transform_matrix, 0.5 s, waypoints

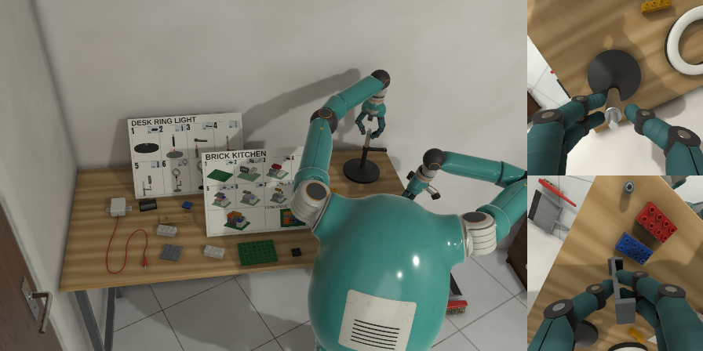R 379 -81 109, 9 18 -98, -86 51 2, 0, tips 0 -8 145, 12 8 146, -12 8 146. L 638 87 201, -1 0 -100, 16 99 0, 21, tips 0 19 145, 12 -19 147, -12 -19 147. Base. Camera -1043 156 1416, 73 15 -67, 22 -97 3
right matrix: -0.499 -0.862 0.087 0.379 -0.843 0.506 0.183 -0.081 -0.202 0.018 -0.979 0.109; gripper: 0.000; thumb: 0.000 -0.008 0.145; index: 0.012 0.008 0.146; middle: -0.012 0.008 0.146
left matrix: -0.987 0.161 -0.007 0.638 0.161 0.987 0.004 0.087 0.007 0.002 -1.000 0.201; gripper: 0.021; thumb: 0.000 0.019 0.145; index: 0.012 -0.019 0.147; middle: -0.012 -0.019 0.147
base: 0.000 0.000 0.000

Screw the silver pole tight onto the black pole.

right matrix: -0.497 -0.863 0.097 0.379 -0.843 0.506 0.181 -0.081 -0.206 0.008 -0.979 0.109; gripper: 0.001; thumb: 0.000 0.018 0.129; index: 0.012 -0.017 0.132; middle: -0.012 -0.016 0.132
left matrix: -0.595 -0.803 -0.006 0.634 -0.803 0.595 0.007 0.086 -0.002 0.008 -1.000 0.201; gripper: 0.022; index: 0.012 -0.018 0.147
